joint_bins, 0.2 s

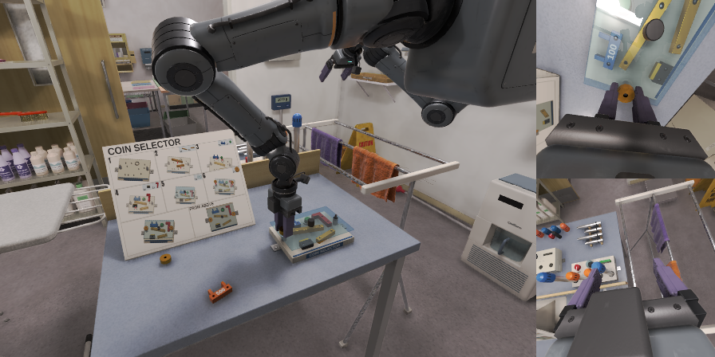R joints 36 5 -31 109 0 -99 32, 608 -70 419, 70 0 -72, 0 -100 0, 94. L joints 64 72 -121 123 -43 -34 -131, 218 339 61, 0 0 -100, -98 -19 0, 28. Torso joints 675. Base. Camera -359 627 547, 83 -35 -45, -39 -92 -2

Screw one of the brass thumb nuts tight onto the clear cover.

128 128 128 128 128 128 128 255 139 127 115 128 133 130 47 0 128 128 128 128
